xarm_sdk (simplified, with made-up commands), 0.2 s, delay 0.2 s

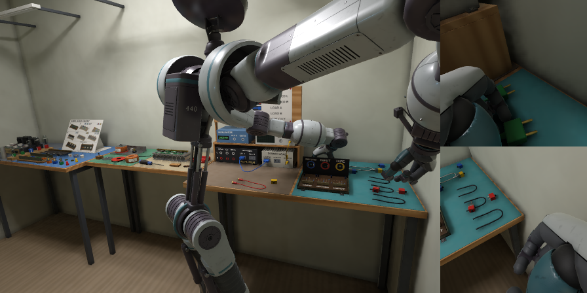R 414 -412 1046, -16 57 -80, 94 -17 -31, 10, tips 24 37 133, 26 80 135, 9 54 93. L 876 197 841, 33 8 -94, 25 -97 1, 25, tips 24 -27 133, 25 -90 135, 9 -54 93. Base. Camera -426 -813 1383, 48 84 -24, 86 -51 -6
right.set_servo_cartesian([414.3, -411.9, 1045.5, -159.1, -30.5, 68.7])
right.set_gripper_position(68)
right.move_thumb(23.7, 37.0, 132.8)
right.move_index(26.0, 79.5, 135.2)
right.move_middle(8.7, 54.4, 92.7)
left.set_servo_cartesian([876.3, 197.3, 841.4, 179.7, -19.6, 14.3])
left.set_gripper_position(176)
left.move_thumb(24.1, -26.9, 133.1)
left.move_index(25.1, -89.6, 134.9)
left.move_middle(8.5, -54.2, 93.0)
base.move(0.0, 0.0, 0.0)

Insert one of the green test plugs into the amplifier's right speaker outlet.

right.set_servo_cartesian([414.3, -411.7, 1045.6, -159.1, -30.5, 68.7])
right.set_gripper_position(71)
right.move_thumb(23.7, 37.1, 132.8)
right.move_index(25.8, 79.3, 135.0)
right.move_middle(8.7, 54.4, 92.9)
left.set_servo_cartesian([875.6, 199.0, 841.4, 179.7, -19.6, 14.3])
left.move_thumb(24.1, -26.8, 133.1)
left.move_index(25.0, -89.7, 135.0)
left.move_middle(8.6, -54.2, 93.1)
